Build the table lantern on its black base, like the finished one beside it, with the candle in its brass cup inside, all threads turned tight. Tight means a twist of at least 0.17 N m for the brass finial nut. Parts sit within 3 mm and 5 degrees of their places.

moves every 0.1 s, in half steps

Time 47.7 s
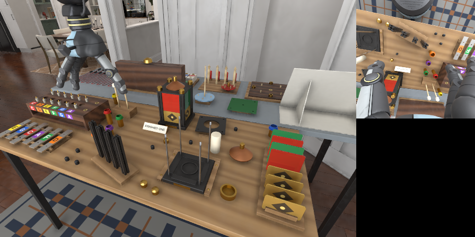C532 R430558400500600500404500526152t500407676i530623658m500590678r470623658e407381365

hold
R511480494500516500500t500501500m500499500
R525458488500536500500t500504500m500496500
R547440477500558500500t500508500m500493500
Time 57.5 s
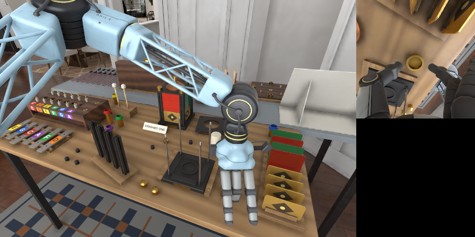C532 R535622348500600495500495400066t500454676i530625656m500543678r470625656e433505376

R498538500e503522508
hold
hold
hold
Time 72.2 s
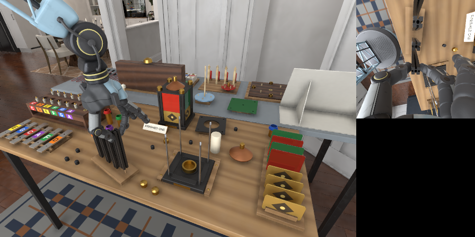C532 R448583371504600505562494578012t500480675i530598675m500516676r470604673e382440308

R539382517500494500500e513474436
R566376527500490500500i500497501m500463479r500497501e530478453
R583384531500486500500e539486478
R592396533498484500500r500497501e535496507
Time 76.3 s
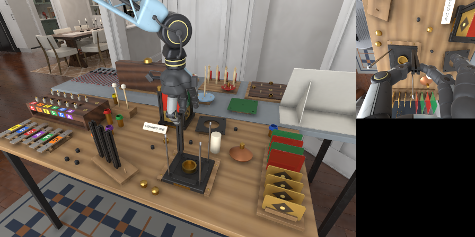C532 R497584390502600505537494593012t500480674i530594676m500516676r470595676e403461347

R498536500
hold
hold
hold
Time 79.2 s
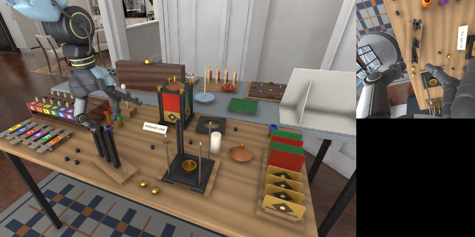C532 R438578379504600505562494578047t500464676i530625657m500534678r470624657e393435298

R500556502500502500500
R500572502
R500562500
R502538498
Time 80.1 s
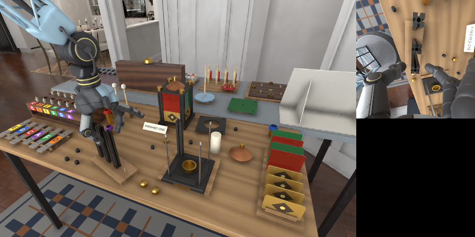C532 R438591379504600504562494578047t500464676i530625657m500534678r470624657e390439309

Rt500506500m500493500
Rt500510500m500490500
Rt500511500m500489500
Rt500511500m500489500
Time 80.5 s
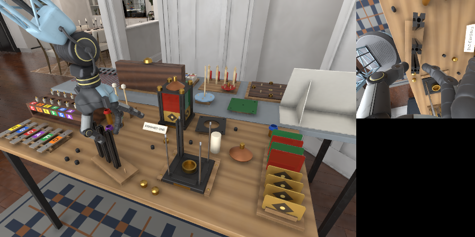C532 R438591379504600504562494578029t500472676i530625657m500525678r470624657e390439309

Rt500502500m500495499
Rt500511496i500496503m500482493r500495504
Rt500502500i500499500m500498500r500500499
Rt500503499m500497499r500501499
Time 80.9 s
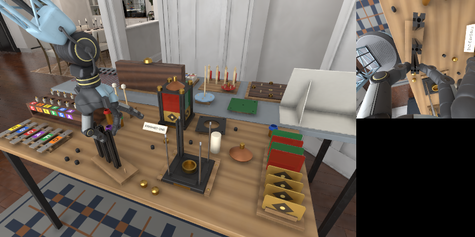C532 R438591379504600504562494578016t500478675i530622659m500517677r470621659e390439309

Rt500513495i500497503m500481492r500497502
Rt500524490i500495504m500466482r500495505
Rt500527487i500492506m500462478r500492506
Rt500527487i500492506m500462478r500492506
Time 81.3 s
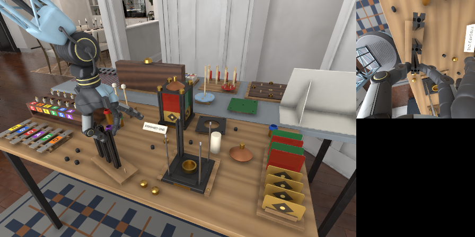C532 R438591379504600504562494578013t500479675i530619661m500516676r470620661e390439309

Rt500526488i500492505r500492506
Ri500492505m500462479r500492505
Ri500492505r500492505
Rt500525488i500493504m500463479r500492505
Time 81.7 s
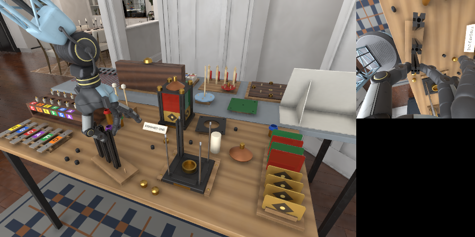C532 R438591379504600504562494578012t500480675i530609668m500516676r470609669e390439309

R500496500t500524489i500493504r500492505
R500472500i500493504m500463480r500492504
R504440499r500493504
R523408493500494500500i500495503r500494503e531466417
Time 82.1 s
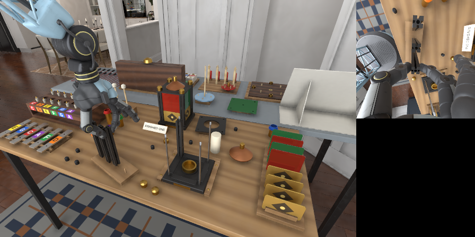C532 R438586379504600505562494578013t500480675i530600673m500516677r470599675e392437304

R548390485500490500500i500495503e549464404
R572386480500486500500
R585388476500484500500
R597396472498482500500
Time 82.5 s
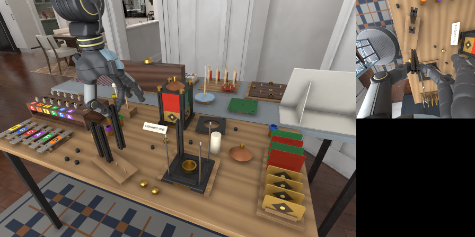C532 R450563375503600506556493583013t500480675i530595676m500516677r470595676e404431286

R603400471498482500500
R609406470498482498500
R611414470500482498500
R613432468500484498500
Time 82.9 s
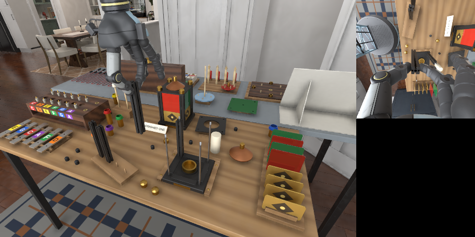C532 R468546370503600506546494589013t500480675i530595676m500516677r470595676e414429275

R607454471498486500500
R578496479
R543528490500496498500e476508556
R516532496500498498500e484504533
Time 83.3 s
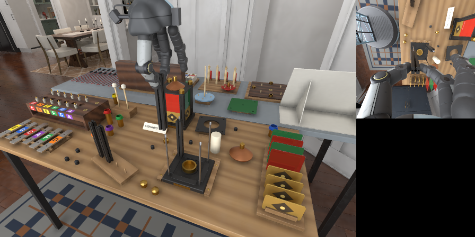C532 R486540365501600506539494592012t500480675i530595676m500516677r470595676e411430283

hold
hold
hold
hold
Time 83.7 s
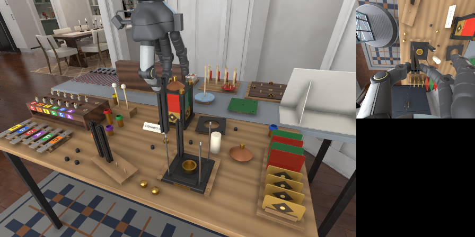C532 R487542365502600506538494592012t500480675i530595676m500516677r470595676e410430285

hold
R500508502
R499514504
hold
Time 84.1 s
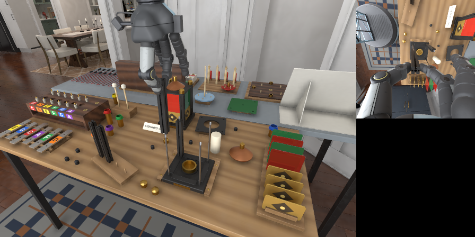C532 R487543365502600506538494592012t500480675i530595676m500516677r470595676e410430286

R500506502
hold
hold
hold
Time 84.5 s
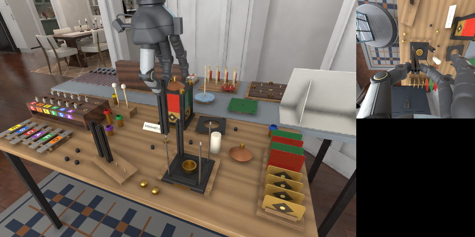C532 R487544365502600506538494592012t500480675i530595676m500516677r470595676e409431287

hold
R500504500
R500508500
R500512500
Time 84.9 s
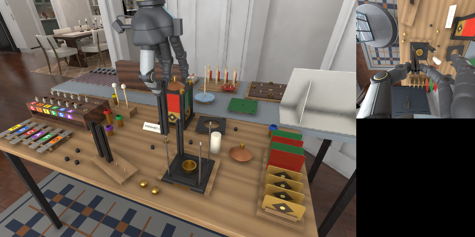C532 R487545365502600506538494592012t500480675i530595676m500516677r470595676e409431287

R500512500
R500512500
R500510500
hold
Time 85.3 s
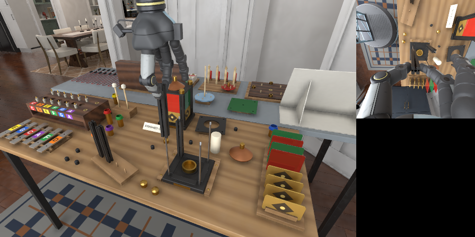C532 R487547365502600506538494592012t500480675i530595676m500516677r470595676e409431289

hold
hold
R500532500
R500564500
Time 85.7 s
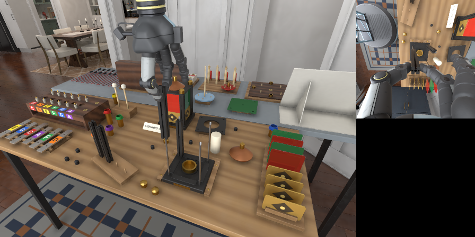C532 R487550365502600506538494592012t500480675i530595676m500516677r470595676e409431290

R500592500
R500596500500498500500
R500600498e496524573
R500600502e500528573
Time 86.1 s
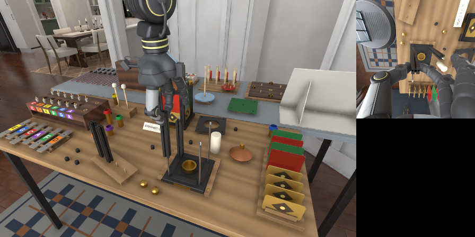C532 R487570365502600505537495593012t500480675i530595676m500516677r470595676e407435305

R500600502e506528570
R502596500e515528563
R502584500e516524552
R500566500
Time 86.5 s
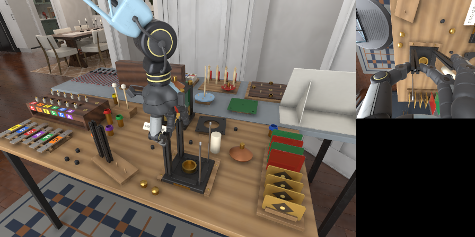C532 R487588365502600505537495593012t500480675i530595676m500515677r470595676e410442319

R500536500
hold
Rt500523490m500465481
hold
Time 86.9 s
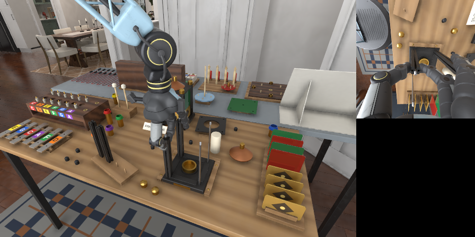C532 R487590365502600505537494593013t500479675i530595676m500516677r470595676e411443322

hold
Rt500512496m500481492
R500500502t500501500m500499500
R500498502t500499500m500501500
R500492500
R500468500t500500499m500500499
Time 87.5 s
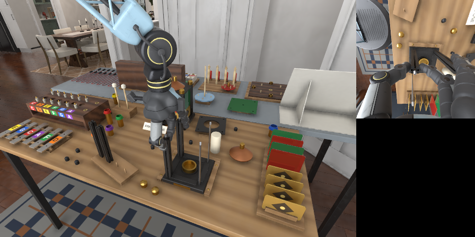C532 R487590365502600505537494593017t500477676i530595676m500517677r470595676e411443321

R498440500t500500499m500501500
R484416504500504500500t500496499i500502499m500505500r500502499
R467408511500506500500t500491500i500515492m500511501r500515492
R435424523500510500500t500488501i500519489m500513501r500522487e477466408
